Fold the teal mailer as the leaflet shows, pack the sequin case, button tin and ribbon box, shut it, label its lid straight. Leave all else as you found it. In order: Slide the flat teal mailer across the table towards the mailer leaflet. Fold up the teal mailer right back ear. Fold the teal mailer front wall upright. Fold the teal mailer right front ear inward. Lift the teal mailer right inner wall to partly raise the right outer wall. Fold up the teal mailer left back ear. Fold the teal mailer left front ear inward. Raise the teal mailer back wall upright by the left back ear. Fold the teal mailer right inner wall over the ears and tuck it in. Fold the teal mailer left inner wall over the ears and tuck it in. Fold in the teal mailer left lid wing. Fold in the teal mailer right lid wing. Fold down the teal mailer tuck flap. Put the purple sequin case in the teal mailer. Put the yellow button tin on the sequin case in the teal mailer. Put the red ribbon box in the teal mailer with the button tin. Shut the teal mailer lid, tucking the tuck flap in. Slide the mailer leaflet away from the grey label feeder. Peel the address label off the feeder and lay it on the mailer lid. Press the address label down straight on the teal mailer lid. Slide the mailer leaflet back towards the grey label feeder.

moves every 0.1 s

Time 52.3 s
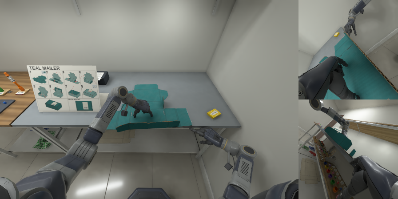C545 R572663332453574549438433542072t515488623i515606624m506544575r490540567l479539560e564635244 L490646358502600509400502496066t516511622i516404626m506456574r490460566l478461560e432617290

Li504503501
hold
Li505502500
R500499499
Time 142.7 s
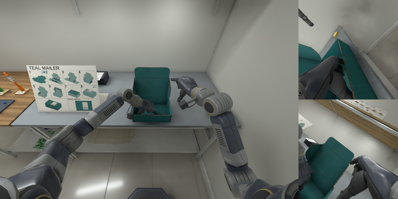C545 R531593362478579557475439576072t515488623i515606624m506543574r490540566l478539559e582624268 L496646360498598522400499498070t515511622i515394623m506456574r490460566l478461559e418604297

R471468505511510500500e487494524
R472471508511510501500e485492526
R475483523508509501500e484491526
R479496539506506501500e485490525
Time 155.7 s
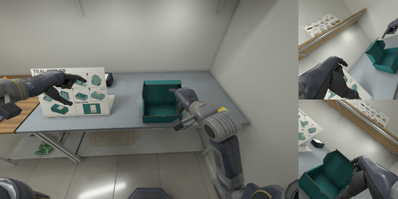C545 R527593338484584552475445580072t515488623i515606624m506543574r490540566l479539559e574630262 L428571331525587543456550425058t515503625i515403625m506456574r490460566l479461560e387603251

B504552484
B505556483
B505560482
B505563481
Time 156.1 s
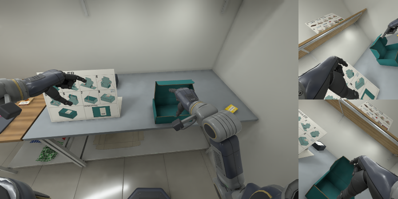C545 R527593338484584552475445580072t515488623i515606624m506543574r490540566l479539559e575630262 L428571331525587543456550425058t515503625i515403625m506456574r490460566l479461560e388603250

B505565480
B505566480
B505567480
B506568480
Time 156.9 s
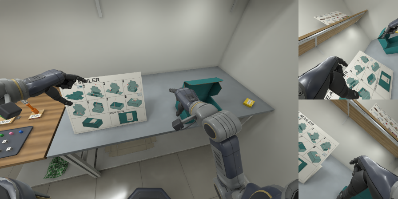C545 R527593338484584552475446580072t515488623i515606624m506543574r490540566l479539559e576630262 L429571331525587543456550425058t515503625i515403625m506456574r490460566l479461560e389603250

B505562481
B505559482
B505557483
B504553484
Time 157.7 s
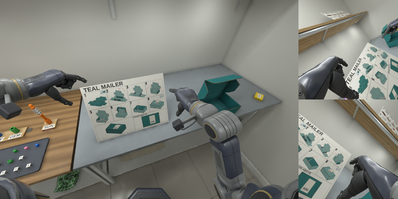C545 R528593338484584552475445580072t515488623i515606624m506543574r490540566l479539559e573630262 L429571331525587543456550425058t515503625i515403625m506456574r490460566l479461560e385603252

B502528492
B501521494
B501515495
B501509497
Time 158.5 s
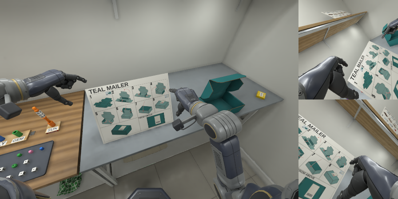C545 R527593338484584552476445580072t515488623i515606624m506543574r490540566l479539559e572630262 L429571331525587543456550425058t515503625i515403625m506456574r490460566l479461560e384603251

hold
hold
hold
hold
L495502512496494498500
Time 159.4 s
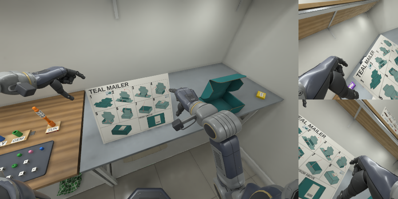C545 R527593338484584552475445580072t515488623i515606624m506543574r490540566l479539559e572630262 L422574343524590536475541412058t515503625i515403625m506456574r490460566l479461560e383599257

L483506529491487495500e495484514
L483508529491487495500
L484511529492487495500
L487515529493489496500
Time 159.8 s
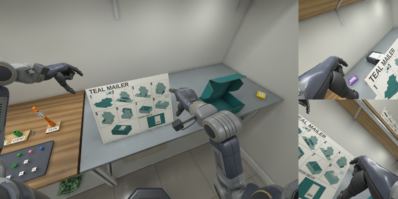C545 R527593338484584552475445580072t515488623i515606624m506543574r490540566l478539559e572630262 L414578356526593527496529405058t515503625i515403625m506456574r490460566l479461560e382593264

L489520530493490497500
L491524530494491497500
L493528530495491497500
L495532530495492497500e508502514
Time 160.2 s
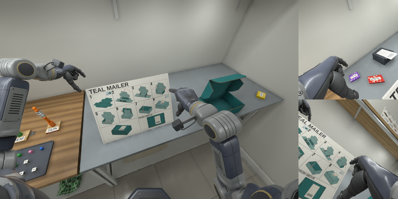C545 R527593338484584552475445580072t515488623i515606624m506543574r490540566l479539559e572630262 L410589369527594521511519402058t515503625i515403625m506456574r490460566l479461560e385593271

L496535530496494498500
L497536530496494498500
L497537530496494498500
L497538530496494498500
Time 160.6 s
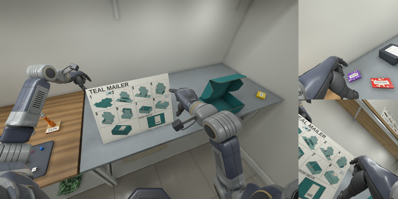C546 R527593338484584552475445580072t515488623i515606624m506543574r490540566l479539559e572630262 L408606383529594517520511403058t515503625i515403625m506456574r490460566l479461560e390594278

L497538530496494498500
L497537530497494498500e515497522
L497537531497494498500e517494524
L497537531497493498500
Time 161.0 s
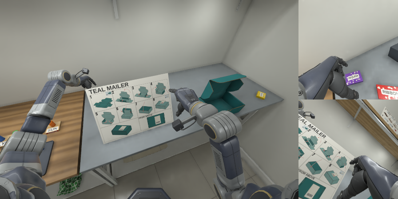C546 R527593338484584552475445580072t515488623i515606624m506543574r490540566l478539559e572630261 L406623397531594513529504404058t515503625i515403625m506456574r490460566l479461560e397593288

L498534529497494499500
L499520517498496500500
L500506505
hold
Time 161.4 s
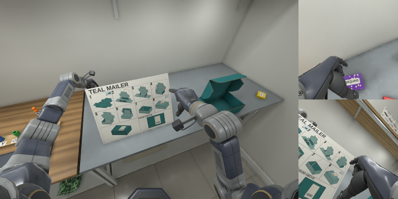C546 R527593338484584552475446580072t515488623i515606624m506543574r490540566l479539559e572630261 L405633404532594511535499406058t515503625i515403625m506456574r490460566l479461560e404591295

hold
hold
L501499499
L501506498t500496500i500506500
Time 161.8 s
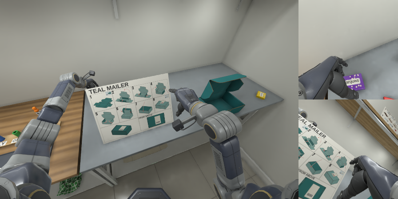C546 R527593338484584552475445580072t515488623i515606624m506543574r490540566l479539559e572630261 L405633405532594512535500406058t515503625i515404625m506456574r490460566l479461560e404591295

L499518496500499500500
L498524496t500496500i500506500
L500523497t500496500i500506500
L501517498t500496500i500506500
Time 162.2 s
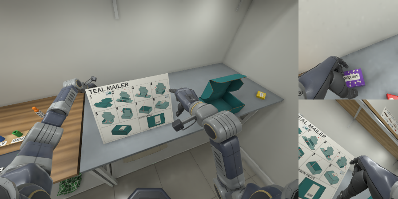C546 R527593338484584552475445580072t515488623i515606624m506543574r490540566l479539559e572630261 L405643404532594512536500407048t515497625i515412625m506456574r490460566l479461560e405594295

L501511499t500496500i500506500
L501504499t500496500i500506500
L501501499500499500500t500496500i500506500
L500499499t500496500i500505500
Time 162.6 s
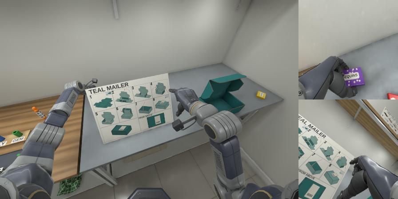C546 R527593338484584552475445580072t515488623i515606624m506543574r490540566l479539559e572630261 L405645404532594512537500407040t515493625i515419625m506456574r490460566l479461560e406595295

Lt500497500i500505500
Lt500497500i500505500
Lt500499500i500502500
Lt500493500i500506500m500500499r500500499l500499499
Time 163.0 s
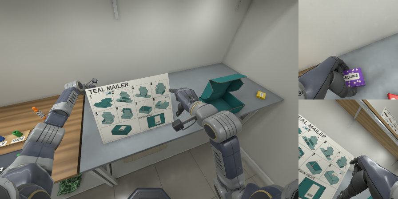C546 R527593338484584552475445580072t515488623i515606624m506543574r490540566l479539559e572630261 L405645404532594512537500407037t515492625i515422625m506456574r490460566l479461560e406595295

Lt500487499i501511498m500500497r500500497l501500497
Lt500485499i501513498l501500497
Lt501484498i502515497m500500497r500500497l501500497
Lm500500497r500500497l500500497
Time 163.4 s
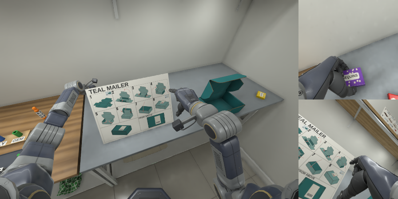C546 R527593338484584552475445580072t515488623i515606624m506543574r490540566l479539559e572630261 L405645404532594512537500407035t515490625i515423625m506456571r491460563l479461556e406595295

Li501515498m500500497
L501494498m500500497r500500497l500500498
L501486498m500500497r500500497l500499498
L500476499
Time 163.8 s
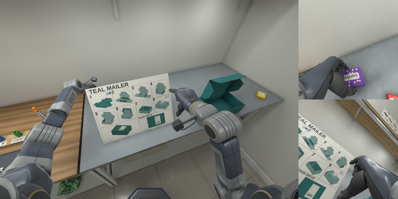C546 R527593338484584552475445580072t515488623i515606624m506543574r490540566l479539559e572630261 L405643404532594512537500407035t516489624i515423625m506456567r491460559l479461553e406595294

L501467499t500485499i502516497m500500497r499499498l500499498e492488501
L501471499e493488501
L500486498
Lm500499498r500498499l500499499
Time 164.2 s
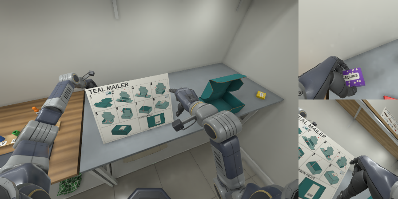C546 R527593338484584552475445580072t515488623i515606624m506543574r490540566l479539559e572630262 L404633404532594512537500407035t515490624i515424625m507456564r490459557l478460552e403591294

L501500499
hold
L501490492502503501500
L500474478505507502500
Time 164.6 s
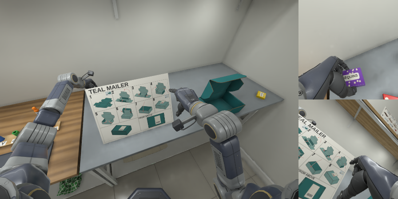C546 R527593338484584552475446580072t515488623i515606624m506543574r490540566l479539559e572630261 L405630401531594513534502406035t515490624i515424625m506455563r490458556l478459551e401592293

L498464468507509503500
L498461466507510504500
L498461466507510504500e481504473
L499461467507510504500e482501475
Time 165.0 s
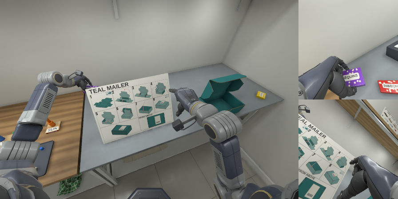C545 R527593338484584552475445580072t515488623i515606624m506543574r490540566l479539559e572630262 L403613388528594520520515403035t515490624i515424625m506455563r490458556l478459551e392596280

L499461467506510504500e485500477
L499461466506511503500e487498479
L498461465507511503500
L498463464508511504500
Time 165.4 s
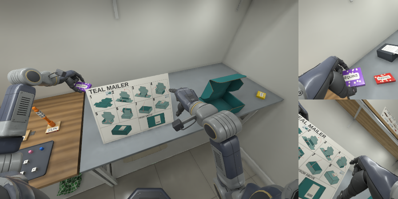C546 R527593338484584552475445580072t515488623i515606624m506543574r490540566l479539559e572630262 L402597373525593526503526403035t515490624i515424625m506455563r490458556l478459551e386596270

L498466463508511504500
L498469462508512504500
L498472459508513505500e493502477
L498474457508514505500e494503475
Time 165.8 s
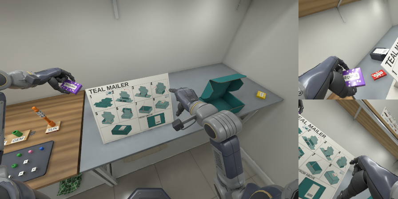C545 R527593338484584552475446580072t515488623i515606624m506543574r490540566l479539559e573630262 L401584357524591533484537408035t515490624i515424625m506455563r490458556l478459551e383598259

L497475456509514505500e497504477
L497476456509514505500e499505478
L497478455509514505500e500505481
L497478455509514505500e499503481
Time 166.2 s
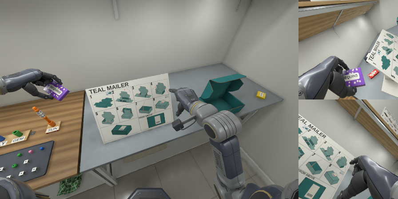C545 R527593338484584552475445580072t515488623i515606624m506543574r490540566l479539559e572630262 L399574338524588541463547420035t515490624i515424625m506455563r490458556l478459551e383600250

L498482465507511503500
L500490483504506501500
L501497496501502500500
hold
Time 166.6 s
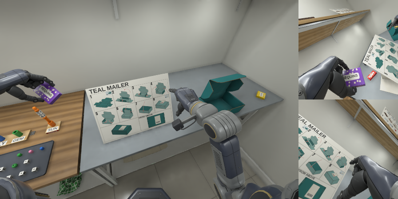C545 R527593338484584552475445580072t515488623i515606624m506543574r490540566l479539559e573630262 L399571332525586544456550426035t515490624i515424625m506455563r490458556l478459551e383601246

hold
B500498500
B501493500
B501486500
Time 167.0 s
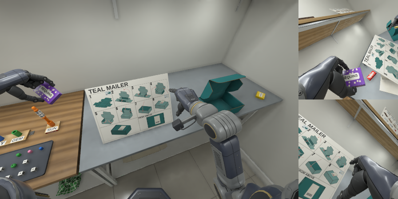C545 R528593338484584552475446580072t515488623i515606624m506543574r490540566l479539559e573630262 L399571332526586543456550425035t515490624i515424625m506455563r490458556l478459551e383601246

B502478500
B502470500
B503463500
B503457500
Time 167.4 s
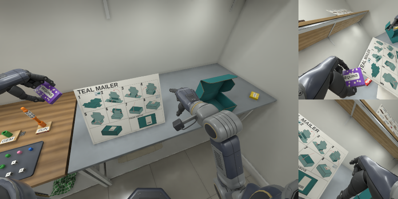C545 R528593338484584552475445580072t515488623i515606624m506543574r490540566l479539559e571630262 L400571332525587543456550425035t515490624i515424625m506455563r490458556l478459551e381600246

B504451500
B504446499
B505442499
B505438500
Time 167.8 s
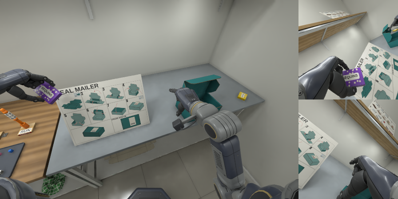C545 R528593338484584552475446580072t515488623i515606624m506543574r490540566l479539559e573630262 L399571332525587543456550425035t515490624i515424625m506455563r490458556l478459551e383600246

B505434500
B505432499
B506431499
B506430500
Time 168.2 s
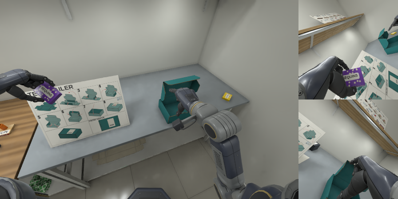C545 R527593338484584552475445580072t515488623i515606624m506543574r490540566l479539559e569630262 L399571332525587543456550425035t515490624i515424625m506455563r490458556l478459551e378601246

B505430500
B505431500
B505432500
B505435500
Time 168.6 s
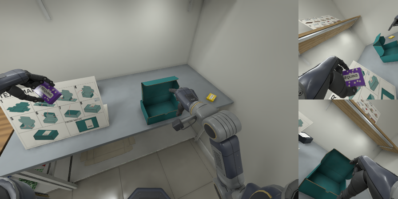C545 R527593338484584552475445580072t515488623i515606624m506543574r490540566l479539559e569630262 L399571332525587543456550425035t515490624i515424625m506455563r490458556l478459551e379601246

B505439499
B505443499
B504447500
B504453500
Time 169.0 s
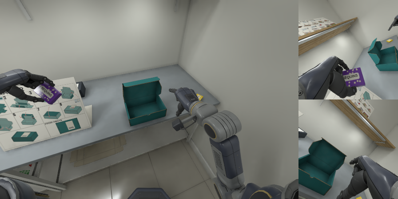C546 R527593338484584552475445580072t515488623i515606624m506543574r490540566l478539559e569630262 L399571332525587543456550425035t515490624i515424625m506455563r490458556l478459551e379600246

B503459500
B503465500
B502472500
B502480500
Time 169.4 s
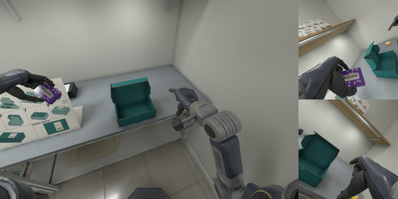C545 R527593338484584552476445580072t515488623i515606624m506543574r490540566l479539559e572630262 L399571332525587543456550425035t515490624i515424625m506455563r490458556l478459551e382601246

B501488500
B500495500
hold
hold
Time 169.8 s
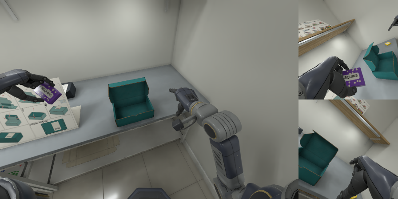C545 R527593338484584552475445580072t515488623i515606624m506543574r490540566l478539559e573630262 L399571332525587543456550425035t515490624i515424625m506455563r490458556l478459551e382600246

hold
hold
hold
L521511502496493498500
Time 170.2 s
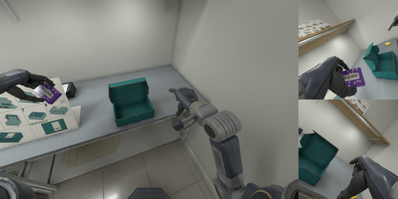C545 R527593338484584552475446580072t515488623i515606624m506543574r490540566l478539559e572630262 L400572332525587543458550424035t515490624i515424625m506455563r490458556l478459551e382600246

L540523505493486495500
L547526506492484494500
L547526507491485495500
L547527508491485495500e508510507
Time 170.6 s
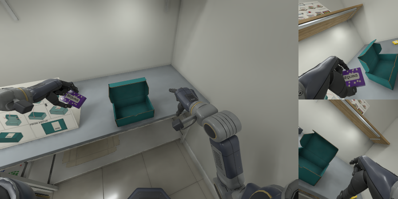C545 R527593338484584552475445580072t515488623i515606624m506543574r490540566l479539559e572630262 L420584335523590536481541411035t515490624i515424625m506455563r490458556l478459551e388608246

L547527507491485494500
L546526507492484494500
L546526507492484494500
L546526507492484494500
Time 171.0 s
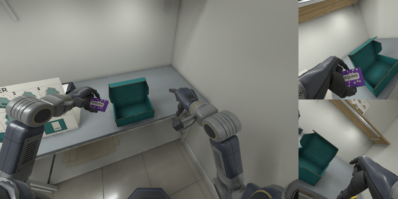C545 R527593338484584552475446580072t515488623i515606624m506543574r490540566l479539559e572630262 L440596338524592530506529405035t515490624i515424625m506455563r490458556l478459551e392612254

L545526507491484494500e515503536
L545526508491484494500e518501539
L545527508492484494500e524502540
L545527508492485494500
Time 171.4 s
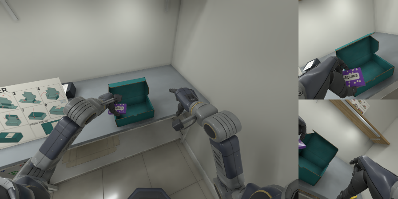C545 R527593338484584552475445580072t515488623i515606624m506543574r490540566l479539559e572630262 L458607341525594524527517405035t515490624i515424625m506455563r490458556l478459551e401614271

L545527508491485494500
L545526507491484494500
L542524506492485495500e535500529
L526515504496491497500e521498517
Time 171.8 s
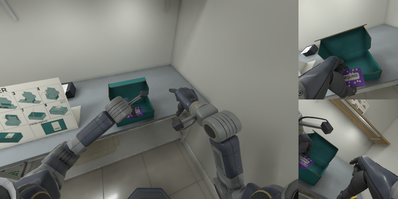C546 R527593338484584552475446580072t515488623i515606624m506543574r490540566l479539559e572630262 L479620345529594517551500414035t515490624i515424625m506455563r490458556l478459551e416615285

L509504501
hold
L499499498
L499500501
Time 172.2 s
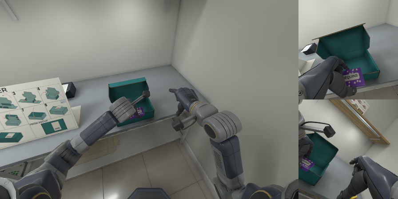C545 R527593338484584552475445580072t515488623i515606624m506543574r490540566l479539559e572630262 L479620345529594518552500414035t515490624i515424625m506455563r490458556l478459551e418614286

L495501515
L489502530
L487504535
L487506533e495492505
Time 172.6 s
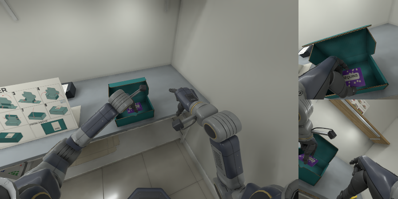C546 R527593338484584552475445580072t515488623i515606624m506543574r490540566l479539559e572630262 L475622358529594517551500414035t515490624i515424625m506455563r490458556l478459551e417613287

L490511526
L493518517
L497526508500500500500
L499531503
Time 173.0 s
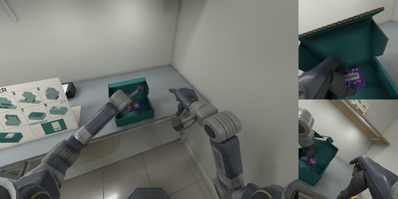C546 R527593338484584552475445580072t515488623i515606624m506543574r490540566l479539559e572630262 L473630364529594517551500414035t515490624i515424625m506455563r490458556l478459551e416614286

L499531501e501511487
L499529500e500509488
L500523499
L500515499
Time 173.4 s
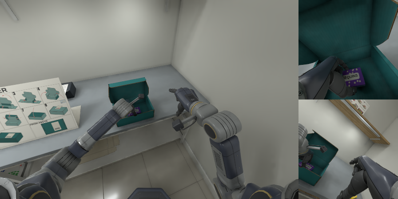C546 R527593338484584552475445580072t515488623i515606624m506543574r490540566l479539559e572630262 L473643365529594517551500414035t515490624i515424625m506455563r490458556l478459551e417618281

L500507499
hold
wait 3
L499499499
hold
